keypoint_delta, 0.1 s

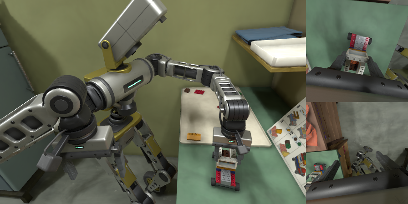R -169 339 271, 0 100 0, -100 0 2, 110. L 212 509 425, 0 100 0, -95 0 31, 62. Base. Camera 609, -5 51 86, 99 10 0

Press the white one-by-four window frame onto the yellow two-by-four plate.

L498500501511501497493501503
